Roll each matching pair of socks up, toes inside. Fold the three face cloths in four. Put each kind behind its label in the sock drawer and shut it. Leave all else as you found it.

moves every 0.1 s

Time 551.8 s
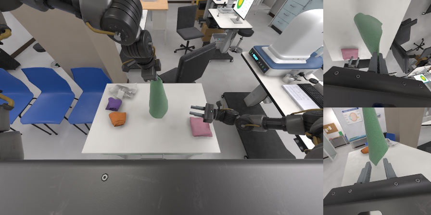C558 R547646339405514529530500596034e643585288 L496595352520592534499466594003e427505320

hold
hold
hold
hold
hold
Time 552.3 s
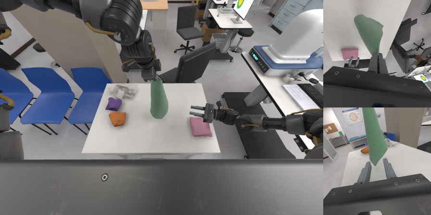C558 R547646339405514529530500596034e643585288 L496595352520592534499466594003e427505320

hold
hold
hold
hold
hold
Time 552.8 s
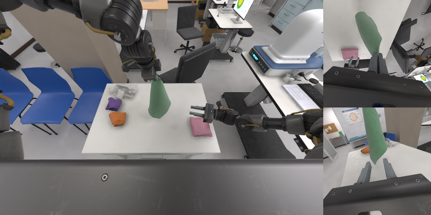C558 R547646339405514529530500596034e643585288 L496595352520592534499466594003e427505320

hold
hold
hold
hold
hold
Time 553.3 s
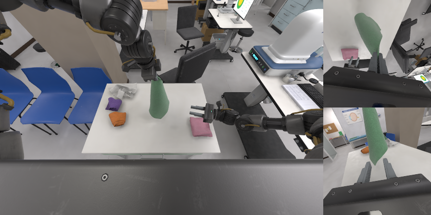C558 R547646339405514529530500596034e643585288 L496595352520592534499466594003e427505320

hold
hold
hold
hold
hold
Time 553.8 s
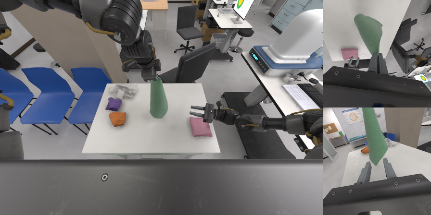C558 R547646339405514529530500596034e643585288 L496595352520592534499466594003e427505320

hold
hold
hold
hold
hold
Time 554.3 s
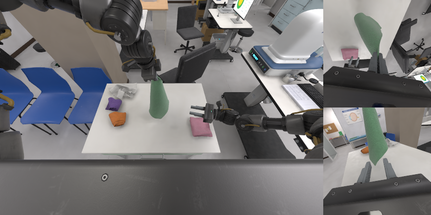C558 R547646339405514529530500596034e643585288 L496595352520592534499466594003e427505320

hold
hold
hold
hold
hold
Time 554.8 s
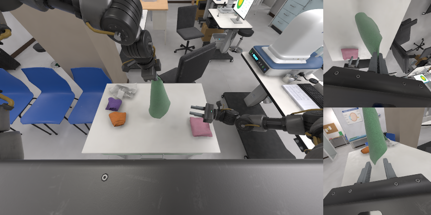C558 R547646339405514529530500596034e643585288 L496595352520592534499466594003e427505320

hold
hold
hold
hold
hold
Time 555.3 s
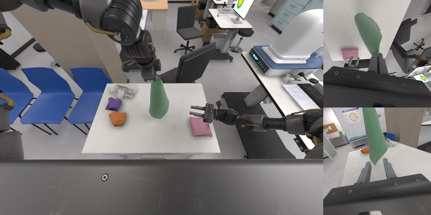C558 R547646339405514529530500596034e643585288 L496595352520592534499466594003e427505320

hold
hold
hold
hold
hold
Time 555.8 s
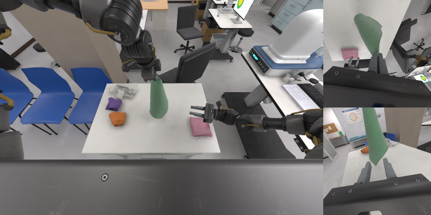C558 R547646339405514529530500596034e643585288 L496595352520592534499466594003e427505320

hold
hold
hold
hold
hold
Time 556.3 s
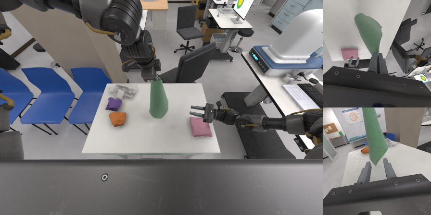C558 R547646339405514529530500596034e643585288 L496595352520592534499466594003e427505320

hold
hold
hold
hold
hold
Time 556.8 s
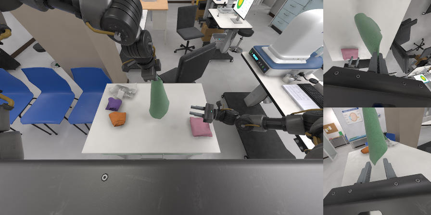C558 R547646339405514529530500596034e643585288 L496595352520592534499466594003e427505320

hold
hold
hold
hold
hold
L500499500498497500500
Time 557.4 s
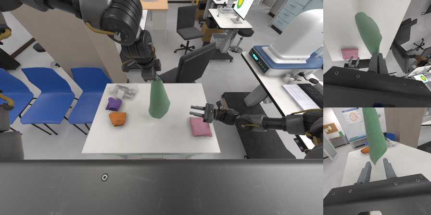C558 R547646339405514529530500596034e643585288 L496595352520592534499466594003e427505320

L500499500496493501500
L499500500493488501500
L499500500491485501500
L499500500489483500500
L499500500489482500500e511500501
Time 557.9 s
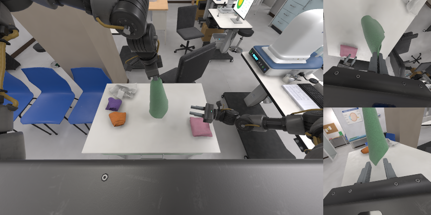C558 R547646339405514529530500596034e643585288 L496595352513596524477479595003e431505321

L499500500490482501500
L499500500491481501500
L500500500492481501500
L499500501492481502500
L499500501493481502500
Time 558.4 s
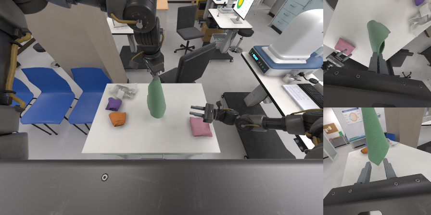C558 R547646339405514529530500596034e643586288 L495595353505599512448493585003e436506322

L499500500493481502500
L500500500493481502500
L499500499493481502500
L499500499494481502500
L499500500494480502500
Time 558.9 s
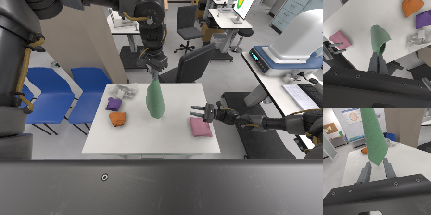C558 R547646339405514529530500596034e643586288 L495595353500600501423499564003e441508323

L500500500495480502500e510498498
L500500500496480501500
L499500500497480501500
L499500500497480501500e503503501
L499500500497480501500
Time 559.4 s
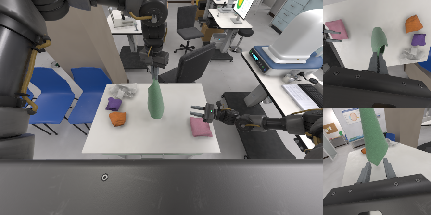C558 R547646339405514529530500596034e643585288 L495595353499600495407501538003e444509323

L499500500497479501500e505497498
L499500500497479501500
L500500500497480501500
L499500500497480501500
L499500500498480502500e501501501
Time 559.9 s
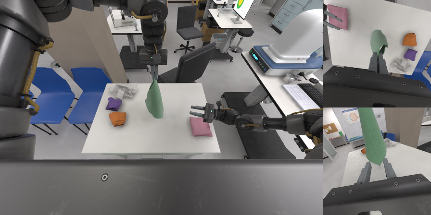C558 R547646339405514529530500596034e643585288 L495595353500599489400500500003e445510324

L499500500498479502500e502497499
L500500500498479502500
L500500500498480501500
L499500500498480501500
L499500500498480502500e499499499
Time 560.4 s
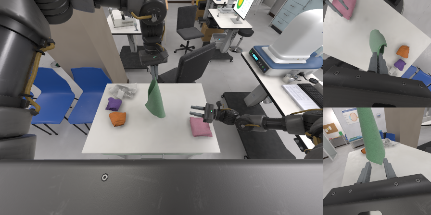C558 R547646339405514529530500596034e643586288 L494595353502599486406497465003e445511324

L499500500498479502500
L500499500499480502500
L500500499499480502500
L499500500498480502500
L499500500498479501500e496499500
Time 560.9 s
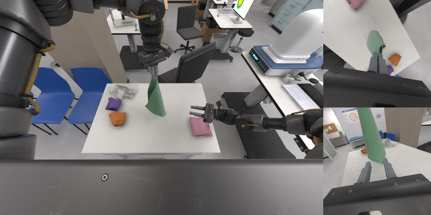C558 R547646339405514529530500596034e643585288 L494595353504599484422493438003e444512325

L499500500498479501500
L499500500499480502500e494498499
L499500500499480502500
L500500500499480501500
L500500500499480501500
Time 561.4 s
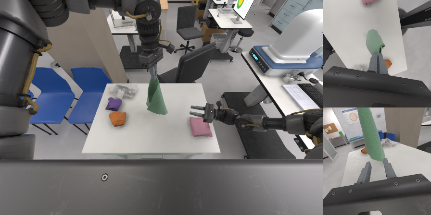C558 R547646339405514529530500596034e643585288 L494595353508598484451490413003e441512325

R499500500 L499500500498479501500e494498499
L499500500498479502500
L499499500499480502500
L500500499499480502500
L499500500499480502500
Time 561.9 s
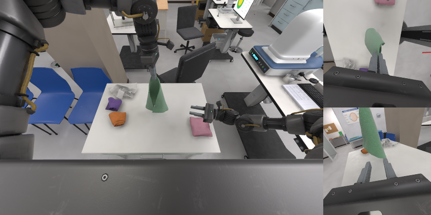C558 R547645339405514529530500596034e643585289 L494595353510598485481487403003e438513325

L499500500498480502500
L499500500498480502500e495500500
L500500500498479502500e497497499
L500500499498479502500
L500499500499480502500
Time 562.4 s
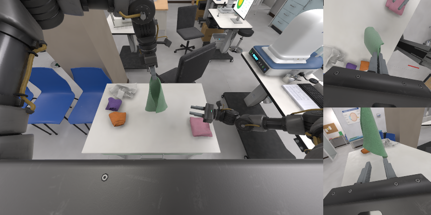C558 R547646339405514529530500596034e643585289 L494595353512598485520483404003e436514326

L499500500499480502500
L499500500498480502500
L499501500498480502500e497498499
L500500500498480502500
L500499500499480502500e497496498
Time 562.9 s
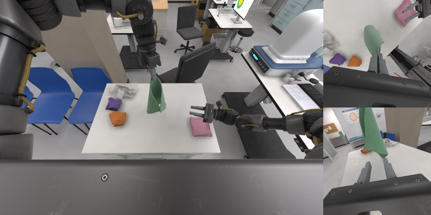C558 R547646339405514529530500596034e643585288 L494595353513598487552482417003e434515326

L500499500499483501500
L499500500499488501500
L499501500499493501500
hold
hold
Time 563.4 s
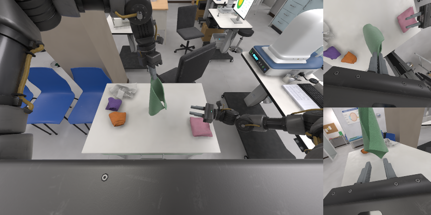C558 R547646339405514529530500596034e643585288 L494595353514598488564482426003e434515326

hold
L500499499
hold
hold
hold
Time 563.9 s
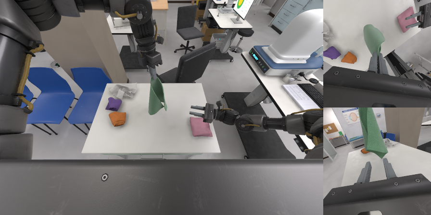C558 R547646339405514529530500596034e643585288 L494595353514598488564482425003e434515326

hold
hold
hold
hold
hold
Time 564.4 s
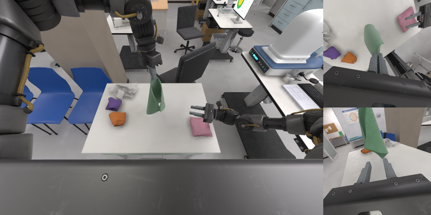C558 R547646339405514529530500596034e643585288 L494595353514598488564482425003e433515326

hold
hold
hold
hold
hold
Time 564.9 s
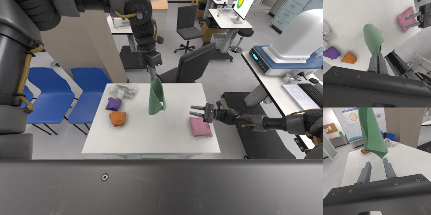C558 R547646339405514529530500596034e643585288 L494595353514598488564482425003e433515326

hold
hold
hold
hold
hold
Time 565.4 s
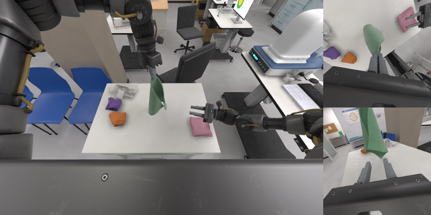C558 R547646339405514529530500596034e643585288 L494595353514598488564482425003e433515326

hold
hold
hold
hold
hold
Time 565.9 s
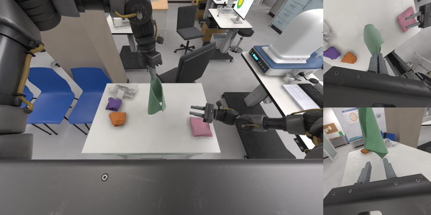C558 R547646339405514529530500596034e643585288 L494595353514598488564482425003e433515326

hold
hold
hold
hold
hold
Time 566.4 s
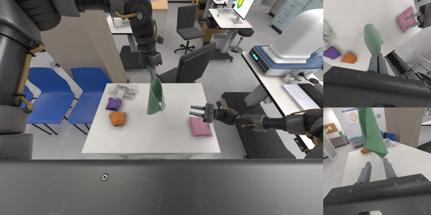C558 R547646339405514529530500596034e643585288 L494595353514598488564482425003e433515326

hold
hold
hold
hold
hold
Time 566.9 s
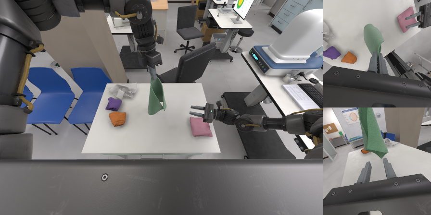C558 R547646339405514529530500596034e643585288 L494595353514598488564482425003e433515326

hold
hold
hold
hold
hold
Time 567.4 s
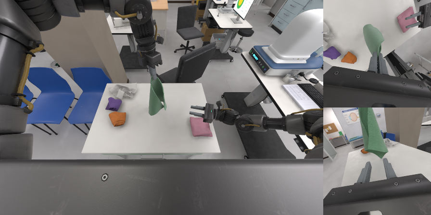C558 R547646339405514529530500596034e643585288 L494595353514598488564482425003e433515326

hold
hold
hold
hold
hold
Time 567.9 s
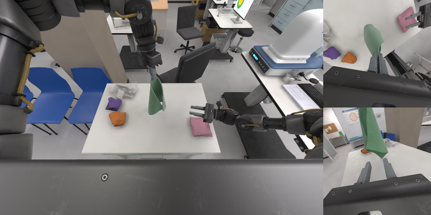C558 R547646339405514529530500596034e643585288 L494595353514598488564482425003e433515326

hold
hold
hold
hold
hold
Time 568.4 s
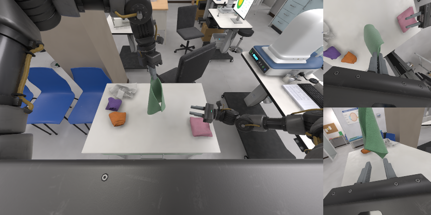C558 R547646339405514529530500596034e643585288 L494595353514598488564482425003e433515326

hold
hold
hold
hold
hold
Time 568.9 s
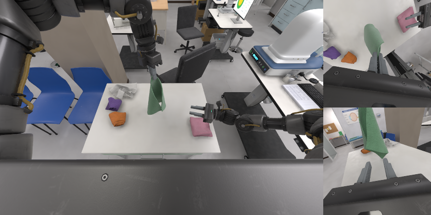C558 R547646339405514529530500596034e643585288 L494595353514598488564482425003e433515326

hold
hold
hold
hold
hold
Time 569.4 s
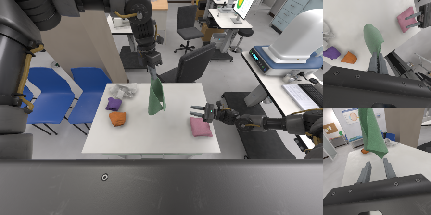C558 R547646339405514529530500596034e643585288 L494595353514598488564482425003e433515326

hold
hold
hold
hold
hold
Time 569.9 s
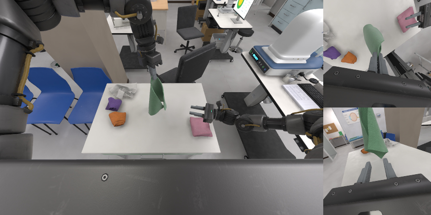C558 R547646339405514529530500596034e643585288 L494595353514598488564482425003e433515326

hold
R497499499500502500500 L500500501500498500500
R495498498500505500500 L500500502500497500500
R491498497499509499500 L500500503500495500500
R488497497498512498500 L500499504501493500500
R486497497498513498500 L501499504501492500500
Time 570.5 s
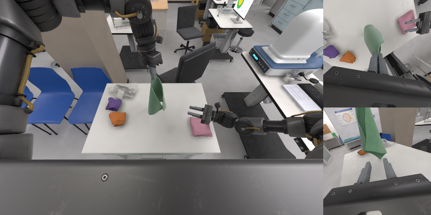C558 R544645338409516539540501592034e643587287 L494595354514598489569482430003e433516326

R486497498498513498500 L501499505500492500500
R486498498498513499500e495510500 L501500505500492500500
R486497499499513499500 L501500505500492500500
R486498500499513498500 L500500505501492500500
R486497500498513498500 L500500506501492500500
